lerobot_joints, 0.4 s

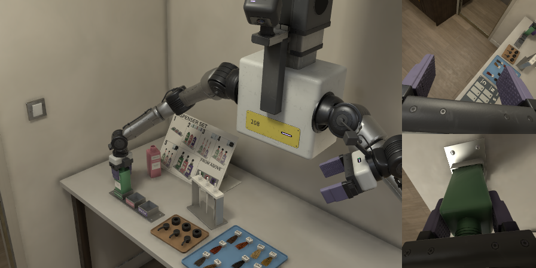R joints -32 54 14 59 73 -56 -127, 135 -740 122, 0 -1 -100, -100 6 0, 56. L joints 21 58 23 125 -70 88 -14, 389 354 687, 43 -75 -51, -86 -51 3, 94. Torso joints 672. Base. Camera 1307 767 1313, -66 -59 -46, -67 75 1
{"right_j1.pos": -31.9, "right_j2.pos": 54.4, "right_j3.pos": 13.8, "right_j4.pos": 58.5, "right_j5.pos": 72.9, "right_j6.pos": -56.1, "right_j7.pos": -126.9, "right_grip.pos": 59, "left_j1.pos": 20.8, "left_j2.pos": 57.8, "left_j3.pos": 23.2, "left_j4.pos": 124.6, "left_j5.pos": -70.1, "left_j6.pos": 88.1, "left_j7.pos": -14.2, "left_grip.pos": 100, "t1.pos": 671.7, "forward.pos": 0.0, "left.pos": 0.0, "turn_left.pos": 0.0}

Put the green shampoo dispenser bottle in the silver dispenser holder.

{"right_j1.pos": -31.9, "right_j2.pos": 54.2, "right_j3.pos": 14.1, "right_j4.pos": 58.3, "right_j5.pos": 73.4, "right_j6.pos": -56.1, "right_j7.pos": -127.6, "right_grip.pos": 80, "left_j1.pos": 20.8, "left_j2.pos": 57.8, "left_j3.pos": 23.2, "left_j4.pos": 124.6, "left_j5.pos": -70.1, "left_j6.pos": 88.1, "left_j7.pos": -14.3, "left_grip.pos": 100, "t1.pos": 671.8, "forward.pos": 0.0, "left.pos": 0.1, "turn_left.pos": 0.0}
